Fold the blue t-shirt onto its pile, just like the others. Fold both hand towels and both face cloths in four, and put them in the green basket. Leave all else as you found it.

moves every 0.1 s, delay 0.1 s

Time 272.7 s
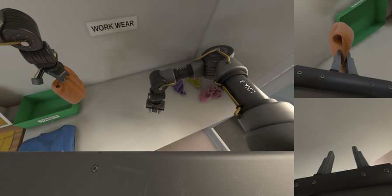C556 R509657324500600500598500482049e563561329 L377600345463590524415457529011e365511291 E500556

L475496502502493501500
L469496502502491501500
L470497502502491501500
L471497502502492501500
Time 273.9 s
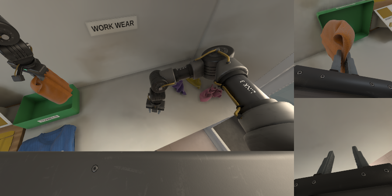C556 R509657324500600500598500482049e563561329 L345598347455588517411454503011e355518282 E500556

L473499500502493501500e497502497
L473499500502494501500
L473500500502494501500
L473500499502493501500e493513496
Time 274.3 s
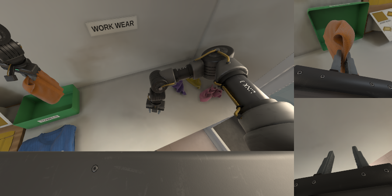C556 R509657324500600500598500482049e563561329 L333598347453587515412453494011e354519281 E500556

L473500499502493501500e494512497
L472501498502493501500
L472500499502494501500
L473500499502494501500e496510498
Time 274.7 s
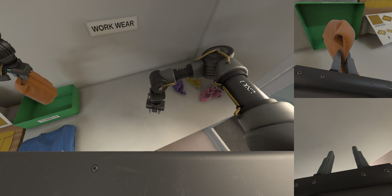C556 R509657324500600500598500482049e563561329 L321599347451586512413453485011e352524280 E500556

L473500498502494501500
L472501497502493501500
L472501498502493501500e498512500
L472501498502494501500e499510502
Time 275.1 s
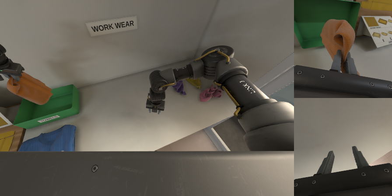C556 R509657324500600500598500482049e563561329 L310600346449586510415453477011e351528281 E500556

L472502497502494501500e499511503
L473501497502494501500e500510504
L474501496502493501500
L478501497502494501500
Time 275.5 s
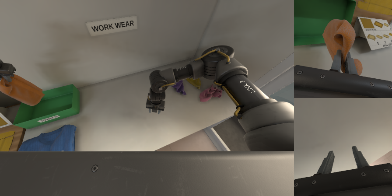C556 R509657324500600500598500482049e563561329 L298600345448585508417453469011e351532283 E500556

L484501498502496501500
L492500498
L498499499
hold
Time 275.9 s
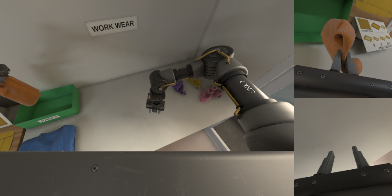C556 R509657324500600500598500482049e563561329 L292601344447585507419453465011e351533284 E500556

hold
hold
hold
hold
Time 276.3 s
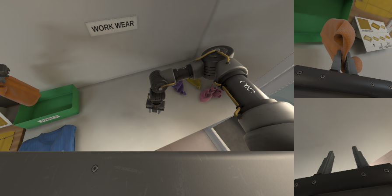C556 R509657324500600500598500482049e563561329 L292601344447585507419452465011e351533284 E500556

hold
hold
hold
hold
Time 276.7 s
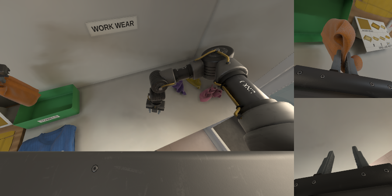C556 R509657324500600500598500482049e563561329 L292601344447585507419453465011e351533284 E500556

hold
hold
hold
hold
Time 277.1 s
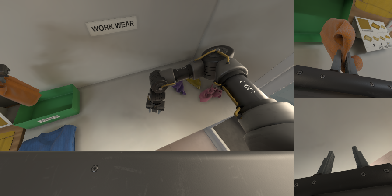C556 R509657324500600500598500482049e563561329 L292601344447585507419453465011e351533284 E500556

hold
hold
hold
hold
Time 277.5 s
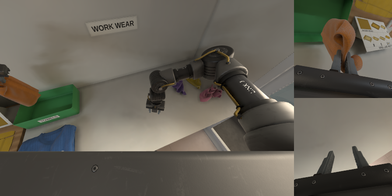C556 R509657324500600500598500482049e563561329 L292601344447585507419453465011e351533284 E500556

hold
hold
hold
hold
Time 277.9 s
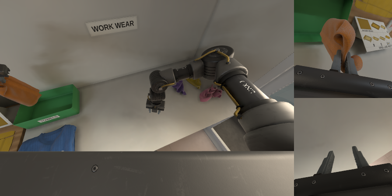C556 R509657324500600500598500482049e563561329 L292601344447585507419453465011e351533284 E500556

L496501498
L491504496e498507500
L485507494e497513500
L482510493
L481511493
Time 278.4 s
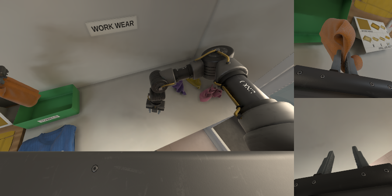C556 R509657324500600500598500482049e563561329 L287603342447585507419453465011e350537284 E500556

L482511493
L484511494501499501500
L485512494
L486514494500499501500
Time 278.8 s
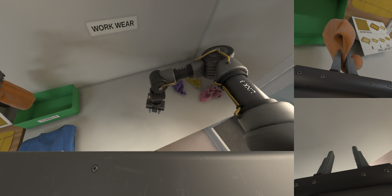C556 R509657324500600500598500482049e563561329 L280608340447584507419452465011e351541285 E500556

L488514495
L490514497
L492514497
L494515497501500501500
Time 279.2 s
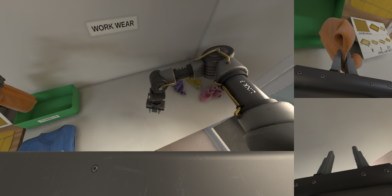C556 R509657324500600500598500482049e563561329 L275614338447584507420452465011e352546288 E500556

L496516498
L497517498
L498518499
L500519500500499500500
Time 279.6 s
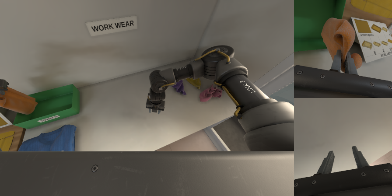C556 R509657324500600500598500482049e563561330 L274622337446584507420452465011e352551288 E500556

L500519501500499499500
L500519500
L500518500
L503516500500499499500
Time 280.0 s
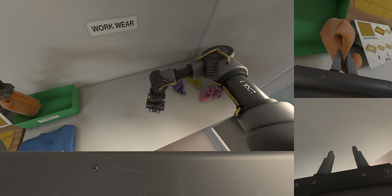C556 R509657324500600500598500482049e563561329 L273630337447585507419452465011e356559292 E500556

L506513502500499498500
L511510505500499497500
L516509506499499497500e502499503
L519509506499499497500e498494498
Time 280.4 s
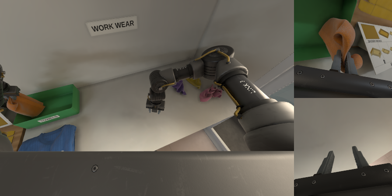C556 R509657324500600500598500482049e563561329 L277636338450586506418455465011e359563296 E500556

L519509506e496496497
L512505503500500498500e498498498
L505501501e499498500
hold
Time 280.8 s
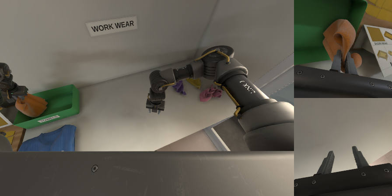C556 R509657324500600500598500482049e563561330 L282639340452588505417456466011e358562295 E500556

hold
hold
L507505502500499498500
L513510504500499497500
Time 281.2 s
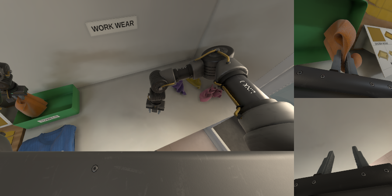C556 R509657324500600500598500482049e563561329 L283639340452588505417457466011e359562296 E500556

L516512506500499497500
L515511505500500497500
L516511505500500497500
L515512504500500496500
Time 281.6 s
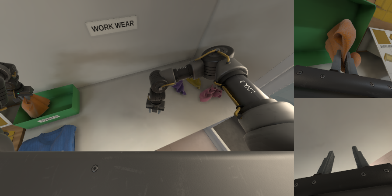C556 R509657324500600500598500482049e563561329 L289644343456590504415459466011e360564297 E500556

L515512505500500496500
L515512505500500496500
L515512505500499496500
L515512505500499497500
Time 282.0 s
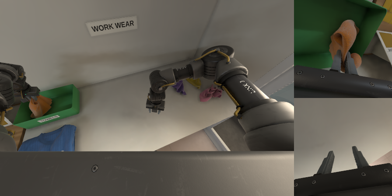C556 R509657324500600500598500482049e563561329 L295649345460592503413464466011e364568300 E500556

L514512505499500497500
L514512505499500496500e513511509
L515512506500500496500e510510506
L515513505500500497500
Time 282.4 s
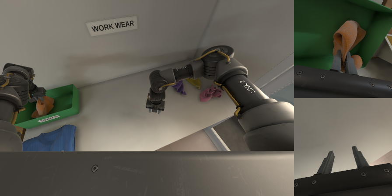C556 R509657324500600500598500482049e563561329 L301654347464593502412467466011e369572304 E500556

L514513504500500497500
L513512504500500497500
L514513505500500497500
L515513505500500497500
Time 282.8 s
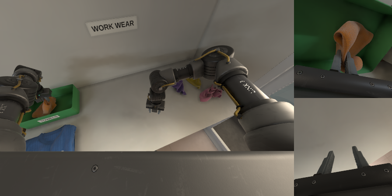C556 R509657324500600500598500482049e563561329 L307660349467595501411470467011e373577305 E500556

L515513505500500497500
L514513505500500497500
L513513505500500497500
L514512505
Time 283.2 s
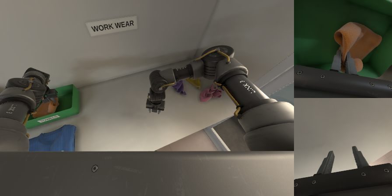C556 R509657324500600500598500482049e563561329 L313666351471596501410473467011e376580307 E500556

L514513505500500497500
L514513505500500497500
L511510504
L508507503501500498500
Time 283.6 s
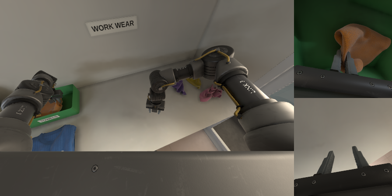C556 R509657324500600500598500482049e563561329 L318671353473596500409475467011e379584307 E500556

hold
hold
hold
hold
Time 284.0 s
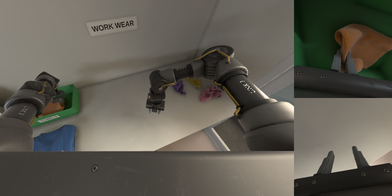C556 R509657324500600500598500482049e563561329 L319673354474597501409476467011e379584307 E500556

L501500500
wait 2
L504498501500500500500e496490502
L510495503e492481503
L513493504500500500500
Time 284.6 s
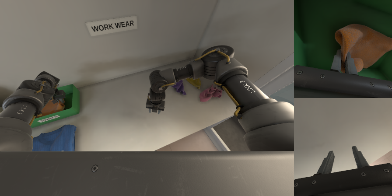C556 R509657324500600500598500482049e563561329 L321672355473596501409475467011e378581308 E500556

L513493503501500501500
L511494503
L509494502501500500505
L507496501500500500500
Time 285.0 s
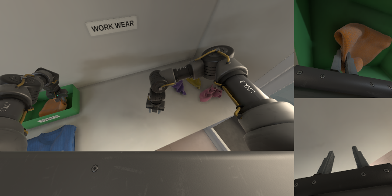C556 R509657324500600500598500482049e563561330 L326670356472596502409474467011e373574307 E500556

L505496502500500501510
L503497501500500501507
L502498500500500500510
L501498500
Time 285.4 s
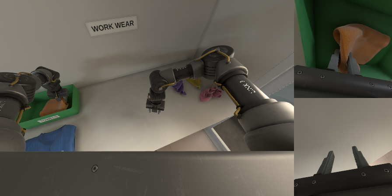C556 R509657324500600500598500482049e563561329 L327668356471596502410473467021e372572307 E500556

L501498500500500500520
L501498501
L502497501500500500523
L504494501
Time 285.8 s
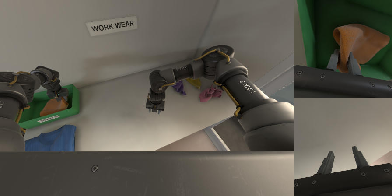C556 R509657324500600500598500482049e563561329 L328668357471596501410473467038e372571307 E500556

L506491501500500500510
L506489500
L507486500
L507484500
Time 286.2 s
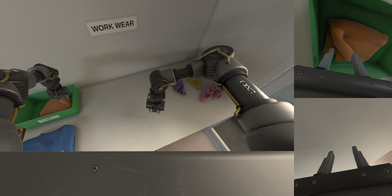C556 R509657324500600500598500482049e563561329 L330663357471596502410473467048e369566306 E500556

L505482499501500500500
L503481496
L502479494502500499503
L502477493503500499500
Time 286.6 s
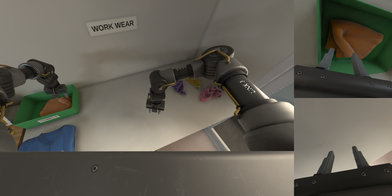C556 R509657324500600500598500482049e563561329 L332655356471596503410474467049e363559301 E500556

L502475492503500499500
L503473490
L503470489502501499500
L502468487503501500500
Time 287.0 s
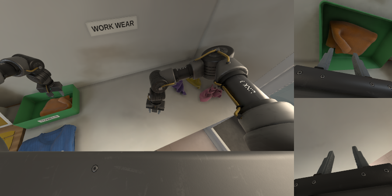C556 R509657324500600500598500482049e563561329 L333644352472596507409476466051e355550292 E500556

L501468486
L501477489501500499500
L501490495
hold
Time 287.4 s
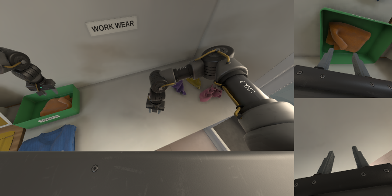C556 R509657324500600500598500482049e563561330 L333635348473596510409477466051e350546285 E500556

hold
L500500501
hold
L499501500501499500500
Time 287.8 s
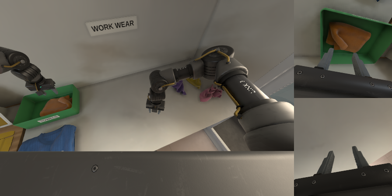C556 R509657324500600500598500482049e563561329 L333635348473596509409477466051e350546285 E500556

L495507502502497500500
L491514506504494500504
L487520509505491499500e502510505
L485524510507490498507e503512505
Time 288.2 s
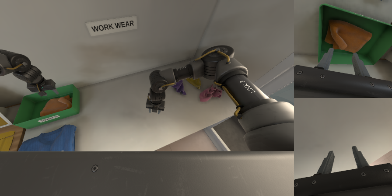C556 R509657324500600500598500482049e563561329 L330640350472595512412480458053e351549286 E500556

L485525510507489499500
L486524509507489499504
L488523508508489499500
L490521507507490499500
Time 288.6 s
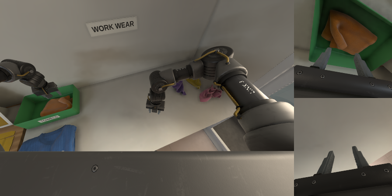C556 R509658324500600500598500482049e563561329 L324651354472595517419487442062e353556289 E500556

L492520506505494499500
L493519506502497499500
L493519505501499500500
L495518505
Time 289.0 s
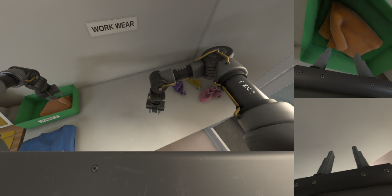C556 R509658324500600500598500482049e563561329 L321659357472594519423490437062e356563292 E500556

L495517503
L496515503
L497511502
L499507501
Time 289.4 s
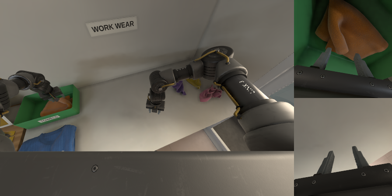C556 R509658324500600500598500482049e563561329 L319666358472594519423490437062e360569295 E500556

L500503500
hold
hold
L498502500
L495505501
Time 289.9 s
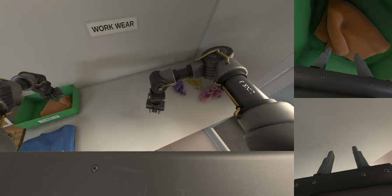C556 R509658324500600500598500482049e563561329 L319667358472594519423490437062e361570296 E500556

L492508501
L490510501500500500503
L491511502e515517511
L493511502e517520511
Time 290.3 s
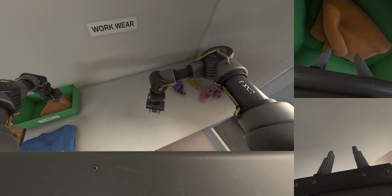C556 R509658324500600500598500482049e563561329 L315670358472594519423490437062e366576299 E500556

L495510502e519522510
L496509502e522524509
L497509502e520524506
L499508502e516522502
